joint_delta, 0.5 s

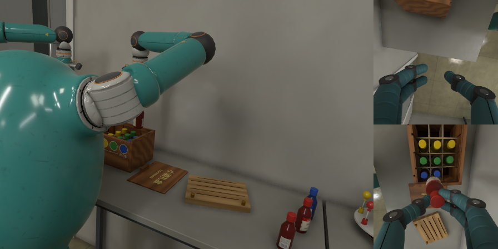R joints 118 44 -83 96 108 -86 74, 444 -23 288, 9 0 -100, 100 4 9, 11, tips 0 -14 145, 12 13 147, -12 14 147. L joints 92 92 -67 114 -72 93 -129, 393 331 271, 0 -1 -100, -99 -12 0, 28, tips 0 23 145, 12 -22 147, -12 -22 146. Torso joints 478. Base. Camera -456 -618 541, 88 37 -29, 42 -90 12

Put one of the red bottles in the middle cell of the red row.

R570276495227536458587489t500515493i500488495m500487495 L504503503502502502501501t500499500i500500500m500501500 T498
